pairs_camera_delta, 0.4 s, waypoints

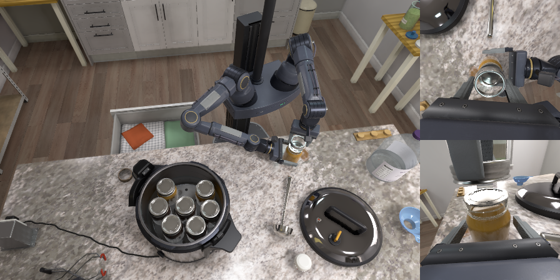R 414 71 1296, 96 26 11, -15 81 -56, 104. L 406 7 1207, 1 56 83, -95 -25 18, 69. Base. Camera 1168, -1 -57 -82

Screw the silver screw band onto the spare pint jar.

R: position x=+0 y=+0 z=+0 rotation rx=+0.0 ry=-0.1 rz=+0.1 grip=-54 | L: position x=-1 y=+3 z=+4 rotation rx=-0.2 ry=-0.3 rz=+0.0 grip=-10 | base forward=+0 left=+0 turn_left=+0.0
